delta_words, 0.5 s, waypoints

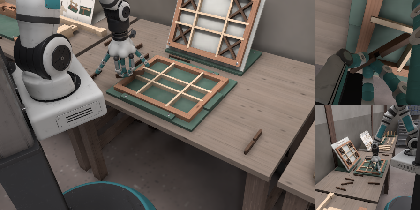R -185 697 1061, -5 100 -1, 23 0 -97, 6, tips 0 -10 146, 94 -31 144, 7 10 146, -6 9 146, -100 -32 140. Base. Camera 769, -5 63 77, 100 8 0

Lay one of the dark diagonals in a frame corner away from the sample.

R right 18 down 8 near 16 cw 6 close 6t500519486i500500500m490486489r509483488l500500500 B500500500
